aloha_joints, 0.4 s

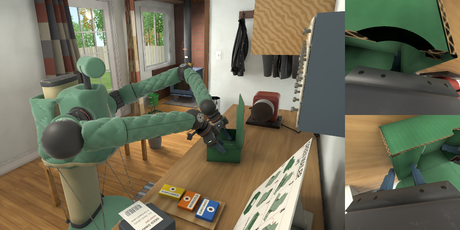R joints 117 52 -115 111 -98 45 -124, 828 -193 72, 58 33 -75, -24 94 24, 43. L joints 111 27 -111 101 -109 68 -97, 860 23 23, 58 4 -82, -5 100 1, 9. Torso joints 483. Base. Camera 853 -1141 570, -24 91 -34, 97 25 -4
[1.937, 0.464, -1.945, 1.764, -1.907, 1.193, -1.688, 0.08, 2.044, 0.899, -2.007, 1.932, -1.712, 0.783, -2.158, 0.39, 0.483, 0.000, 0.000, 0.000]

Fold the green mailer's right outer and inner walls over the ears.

[1.928, 0.468, -1.959, 1.787, -1.976, 1.163, -1.663, 0.00, 2.046, 0.874, -2.020, 1.929, -1.768, 0.812, -2.096, 0.38, 0.482, 0.000, 0.000, 0.000]
